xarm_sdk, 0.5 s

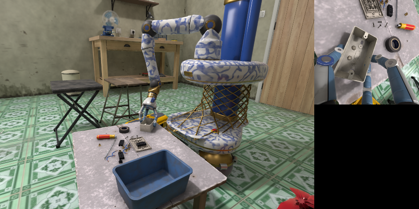R 372 -143 31, 51 34 -79, 59 -81 3, 49, tips 0 -66 150, 12 10 147, -12 10 147. Camera 816 664 417, -53 -80 -29, -84 54 3
arm.set_servo_cartesian([372.5, -142.6, 30.8, 177.9, -37.6, 37.2])
arm.set_gripper_position(291)
arm.move_thumb(0.0, -65.7, 150.2)
arm.move_index(12.0, 9.6, 147.0)
arm.move_middle(-12.3, 10.0, 147.3)

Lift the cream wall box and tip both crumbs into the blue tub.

arm.set_servo_cartesian([384.1, -117.9, 82.2, 178.0, -37.6, 37.2])
arm.set_gripper_position(197)
arm.move_thumb(0.0, -57.5, 150.0)
arm.move_index(10.9, 5.6, 146.6)
arm.move_middle(-10.3, 0.0, 146.3)
